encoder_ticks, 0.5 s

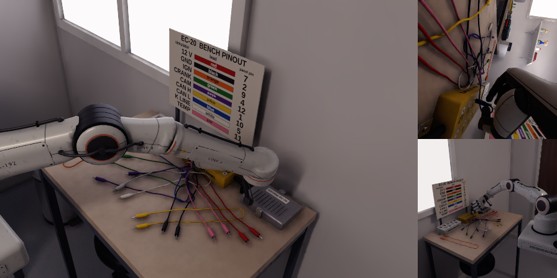R joints 31 74 44 -78 -117 24, 784 -136 82, 71 54 -46, -60 80 1, 4, tips 25 48 155, 25 85 157, 9 62 105, -14 57 91, -31 56 81. Torso joints 582. Base. Camera 54 -709 778, 64 52 -57, 66 -75 6
2398,2893,2545,1161,719,2321,4,25,48,155,25,85,157,9,62,105,-14,57,91,-31,56,81,582,0,0,2048

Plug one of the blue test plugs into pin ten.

2391,2886,2534,1132,726,2350,0,24,51,155,26,80,157,9,62,106,-14,57,94,-30,55,85,582,0,0,2048
